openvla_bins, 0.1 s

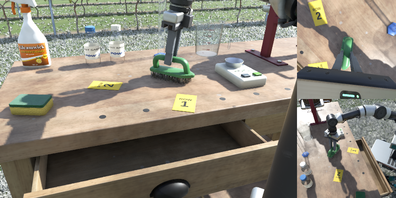R 75 -134 865, -12 85 51, 50 -40 77, 25. Camera 1230, 0 -89 -46

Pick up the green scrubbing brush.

126 126 126 129 128 128 1
